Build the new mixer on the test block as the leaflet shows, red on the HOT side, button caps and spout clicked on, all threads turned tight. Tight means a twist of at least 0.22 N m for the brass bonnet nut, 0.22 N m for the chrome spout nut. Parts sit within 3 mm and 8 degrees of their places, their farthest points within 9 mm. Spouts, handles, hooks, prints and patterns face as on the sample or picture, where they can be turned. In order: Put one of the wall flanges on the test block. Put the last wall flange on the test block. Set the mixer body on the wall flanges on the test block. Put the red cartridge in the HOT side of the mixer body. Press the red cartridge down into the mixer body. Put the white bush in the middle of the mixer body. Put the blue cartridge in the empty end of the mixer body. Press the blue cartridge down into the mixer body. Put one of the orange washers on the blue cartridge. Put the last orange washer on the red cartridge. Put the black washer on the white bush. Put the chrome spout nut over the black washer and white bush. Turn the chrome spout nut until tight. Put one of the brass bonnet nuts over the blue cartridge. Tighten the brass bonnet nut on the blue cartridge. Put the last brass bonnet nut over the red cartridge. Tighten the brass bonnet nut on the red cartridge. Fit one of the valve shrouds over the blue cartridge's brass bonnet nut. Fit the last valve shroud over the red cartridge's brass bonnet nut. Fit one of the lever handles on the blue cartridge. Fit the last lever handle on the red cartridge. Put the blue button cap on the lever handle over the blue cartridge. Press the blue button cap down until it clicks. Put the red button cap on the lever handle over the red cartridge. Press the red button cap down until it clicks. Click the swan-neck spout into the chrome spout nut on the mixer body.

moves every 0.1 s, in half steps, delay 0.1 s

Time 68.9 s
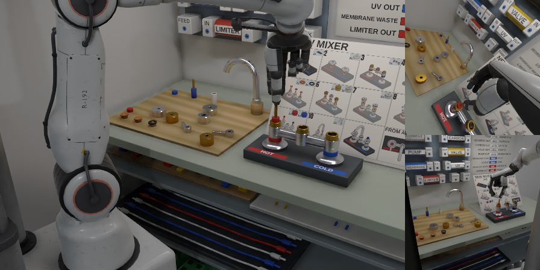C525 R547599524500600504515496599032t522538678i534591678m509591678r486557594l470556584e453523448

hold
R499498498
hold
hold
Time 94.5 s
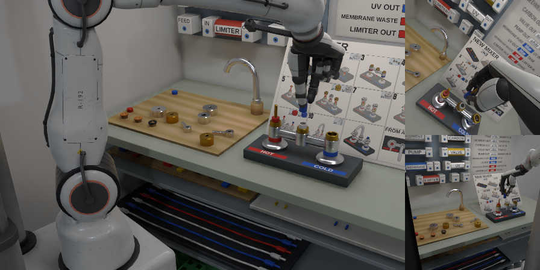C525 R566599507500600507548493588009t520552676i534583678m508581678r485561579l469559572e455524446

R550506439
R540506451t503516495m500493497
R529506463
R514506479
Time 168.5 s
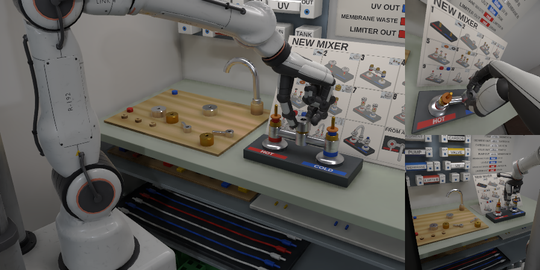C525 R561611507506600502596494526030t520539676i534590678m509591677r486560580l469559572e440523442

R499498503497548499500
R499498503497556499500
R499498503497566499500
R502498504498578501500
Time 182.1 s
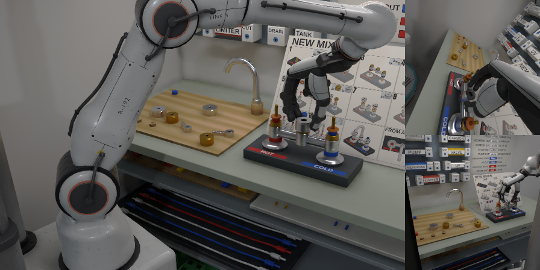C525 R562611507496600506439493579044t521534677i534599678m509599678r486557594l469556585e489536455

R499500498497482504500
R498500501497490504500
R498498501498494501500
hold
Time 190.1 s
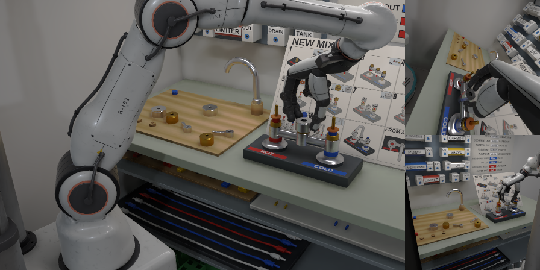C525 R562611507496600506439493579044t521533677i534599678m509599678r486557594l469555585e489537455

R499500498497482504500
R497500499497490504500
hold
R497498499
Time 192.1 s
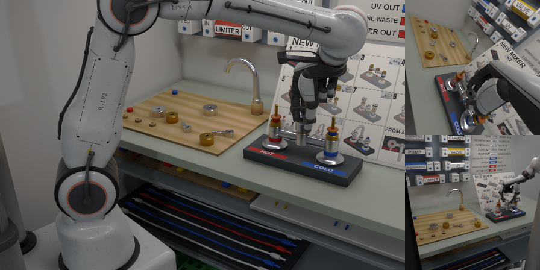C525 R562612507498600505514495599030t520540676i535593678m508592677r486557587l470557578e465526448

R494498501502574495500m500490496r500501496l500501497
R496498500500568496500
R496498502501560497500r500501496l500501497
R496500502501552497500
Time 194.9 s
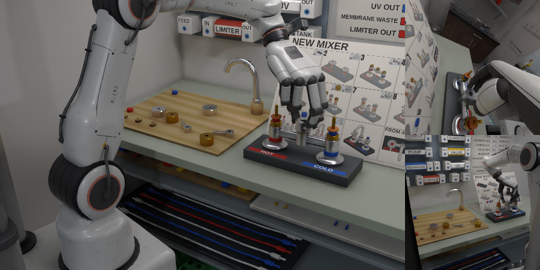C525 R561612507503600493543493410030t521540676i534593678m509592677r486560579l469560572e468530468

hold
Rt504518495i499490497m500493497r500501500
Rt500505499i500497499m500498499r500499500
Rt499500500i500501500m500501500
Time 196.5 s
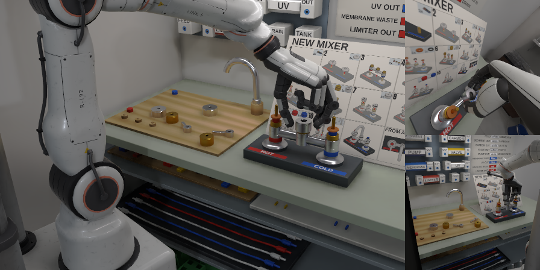C525 R561612507505600498600495498045t521534677i533600678m509600678r486558590l470555583e444523444

R500496496504448498500r500500503l500501502
R501498497502454499500
R501498497502460499500r500500502
R501498497502462499500
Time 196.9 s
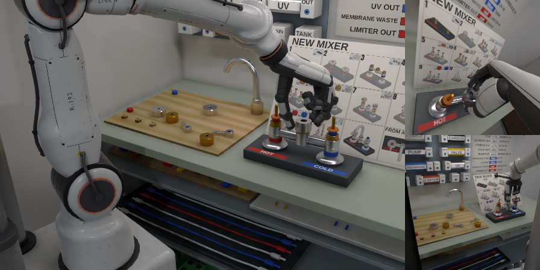C525 R561612507505600501594495533045t521534677i533600678m509600678r486558593l469556585e441523442

R500498496502462499500
R501498497503464501500
R501498497503464501500
R499498498503462501500
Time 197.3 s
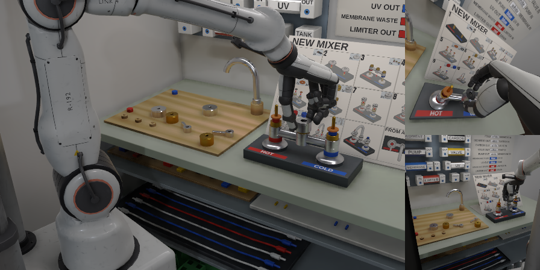C525 R561612507505600502581495559045t522534677i533600678m509600678r486558594l469556585e442523443

R499498498503458501500
R500500500503454501500
R502500499501448502500
R502498499501442502500
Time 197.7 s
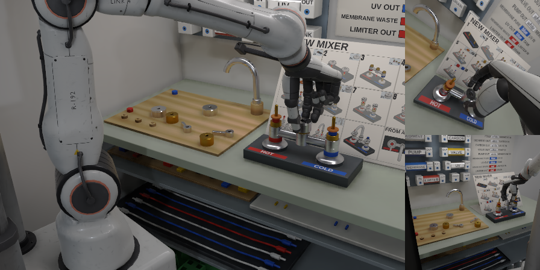C525 R561612507503600504556495583045t522534677i533600678m509600678r486558594l469556585e449523445

R502498499501436502500
R502500499502426504500
R502500499502418504500
R502500499502414504500
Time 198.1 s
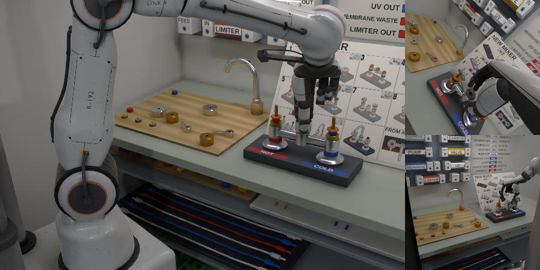C525 R561612507501600506504494600045t522534677i533600678m509600678r486558594l469556585e467526449

R500500500500414504500
R500500500500418504500
R500500500500428504500
R500500500498446505500
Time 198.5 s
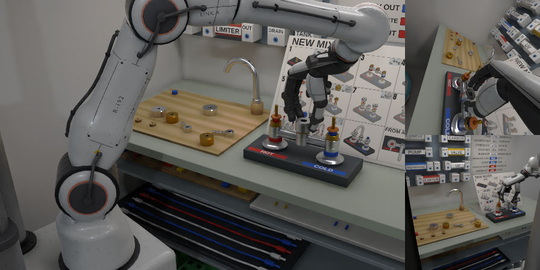C525 R562611507497600506446493584045t522534677i533600678m509600678r486558594l469556585e486535454

R500500500497468504500
R498498501497484504500
R496498502499490503500
R498500501
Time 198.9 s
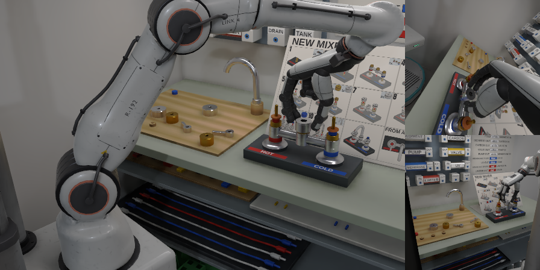C525 R562611507495600504433493574045t522534677i533600678m509600678r486558594l469556585e492539457

hold
hold
Rt500504500i500496500m500497500
Rt500505500i500495500m500496500
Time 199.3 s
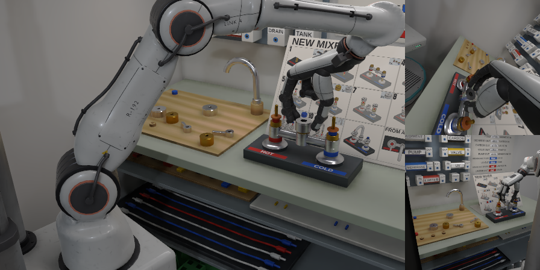C525 R562611507494600504432493573043t522534677i533599678m509599678r486558594l469556585e493539457

Rt500505500i500495500m500496500
R497498499500502500500t500505500i500494500m500496500
R497498499500512500500t499500500i500495500m500496500
R496498497500524500500t500499500i500499500m500496501
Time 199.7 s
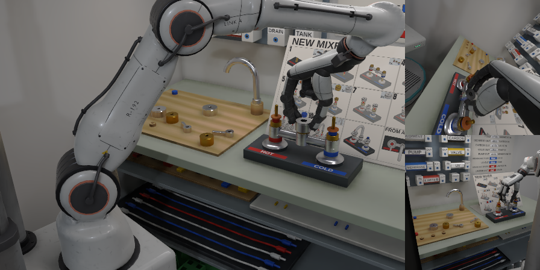C525 R562611507494600504435493576034t521538677i534593679m509594678r486558594l469556585e492538456

R496500497500544500500m501500500
R496500497499566498500t502516497i499492498m500495498r500500498l501500498
R496498497501582497500t503530492i498485496m500489495r500500496l501500496
R496496497503590496500t504540486i497480494m499483493l501501496
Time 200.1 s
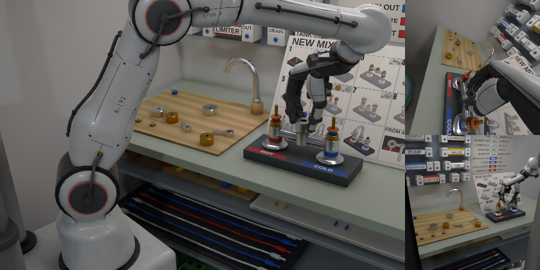C525 R561612507496600505475494597032t521539677i534592678m509593678r486558592l470556583e478530451

R495496498503590496500t504538486r500500496l501501496
R496496500500586496500t505538486i497479493m499483493r499500496l501501496
R496496500500578496500r499500496
R496496500500570496500r500501496l500501497
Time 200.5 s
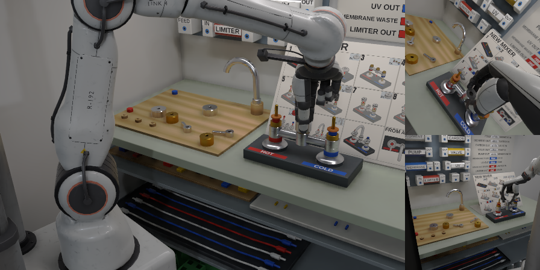C525 R561612507500600505538495592030t520541677i534592678m509593678r486557587l470557578e457524447

R496496500500560496500r500501496l500501497
R498496501500552496500
R498496501498548496500r500501496l500501497
R497496499498542496500
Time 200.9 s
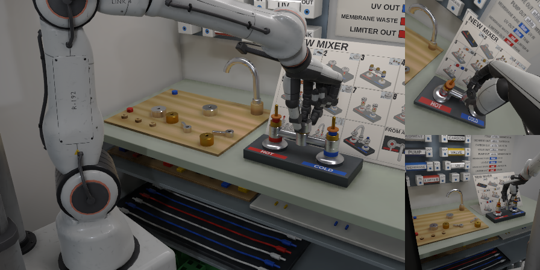C525 R561613507503600504573495569030t521541677i534592678m509593678r486558583l470558575e445523444

R498496501499538498500
R498496501499538498500m499482493r499502498l500501499
R498496501499536498500
R498496501499536498500
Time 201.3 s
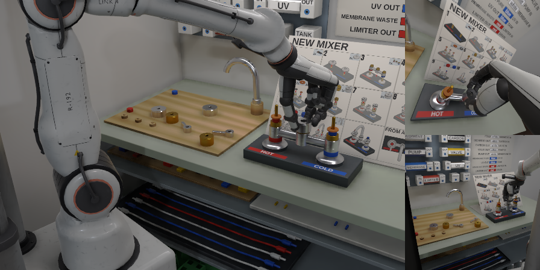C525 R561613507504600503589495545030t521541677i534592678m508592678r486560580l469560573e441523442

R500496500499536498500
R500496500497538499500
R498496501497542499500
R500496500497546499500
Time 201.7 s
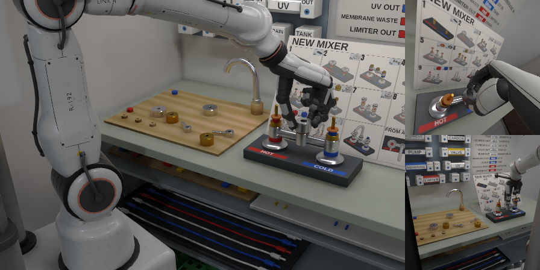C525 R561612507506600501598494516030t521541677i534592678m508592678r486560580l469560572e441523442

R500496500497556499500
R501496502497564499500
R501496502497550499500
R500496500497530499500
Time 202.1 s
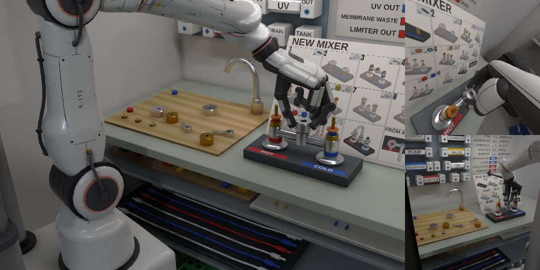C525 R561612507507600498597493475030t521541677i534592678m508592678r486560580l469560572e447523447

R501496497497516499500
R502496499498510501500
Rt505534488i497481494m500485493r500501499
Rt506537487i497479494m500483493
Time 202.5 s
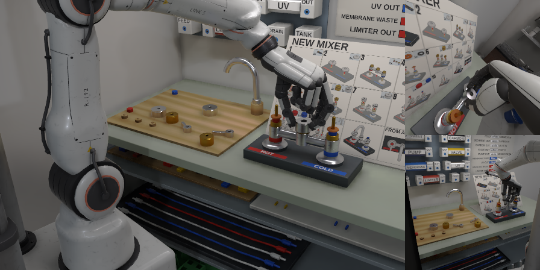C525 R561612507506600497594493467030t521541677i534592678m508592678r486560580l469560572e449523449

hold
Rt505534488i497481494m500485493
R499496498t505533489m499485494
R499496498499508498500t505538487i496479493m499483493
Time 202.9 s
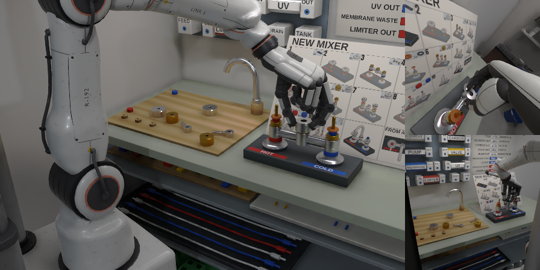C525 R561612507506600497594493467030t521540677i535592679m509592678r486561579l469560572e449523449

R500496500500520500500t505539486i496478493
R500496500500538500500t506544482i496476491m500480491
R500496500500556500500t507549479i496473490m499477490
R500496500499564498500t508554475i495470488m499475488
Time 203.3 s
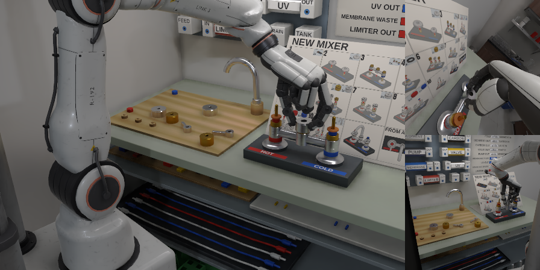C525 R561612507506600496582493443030t521541677i535591678m509592678r486561579l469560572e455524455

R503496501498562501500
R502496499498548501500i494471489
R502496499498528501500
R501496497498514501500
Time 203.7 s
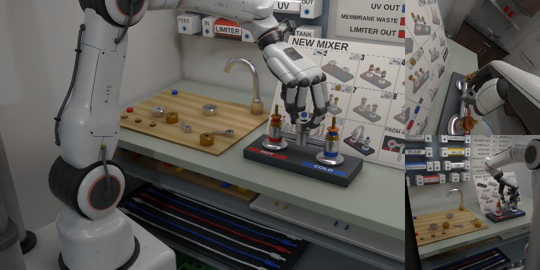C525 R561612507504600493557492418029t521541677i534592679m508591677r486561579l469560572e464528465

R501496497500508500500
hold
hold
R498496496498510501500
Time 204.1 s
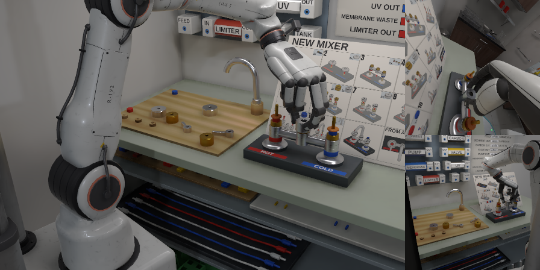C525 R562612507504600493554492416029t521541677i534592679m508591677r486561579l469560572e465528465

R499496498500522500500
R501496497500540500500
R501496497500556500500t507551477i496471489m500477489
R502496499498564501500
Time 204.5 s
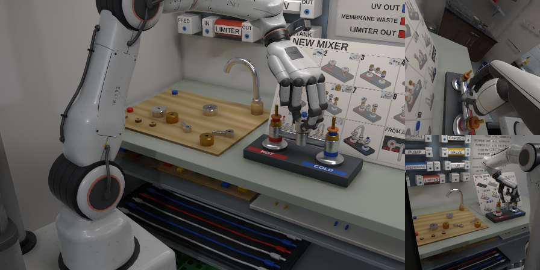C525 R562612507502600493528492404029t521541677i534592679m508591677r486561579l469560572e472532472

R501496497498562501500t508553476i496470489m500476489
R501496497500546500500
R501496497500526500500
R500496496501514502500
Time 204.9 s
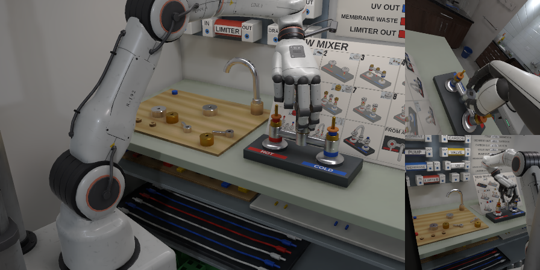C525 R562612507500600492495492400028t517542676i536590678m509592678r486561579l469560572e481539478

R498496496501508502500
Rt514553476i493472489m499475488
R499496498
hold
